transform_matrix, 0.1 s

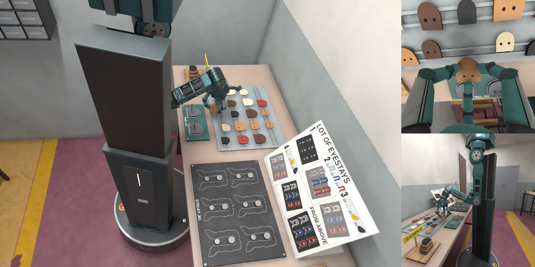R 253 -235 65, 0 -1 -100, -96 28 0, 40, tips 0 -27 153, 25 15 152, -25 15 153. Base. Camera -618 -240 979, 60 4 -80, 19 -98 10
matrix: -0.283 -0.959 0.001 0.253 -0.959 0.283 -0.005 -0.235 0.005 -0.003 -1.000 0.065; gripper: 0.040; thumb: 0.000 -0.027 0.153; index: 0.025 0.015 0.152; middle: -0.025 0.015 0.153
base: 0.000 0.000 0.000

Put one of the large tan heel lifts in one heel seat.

matrix: -0.283 -0.959 0.000 0.246 -0.959 0.283 -0.001 -0.188 0.001 0.000 -1.000 0.082; gripper: 0.025; thumb: 0.000 -0.018 0.150; index: 0.014 0.008 0.148; middle: -0.013 0.008 0.148
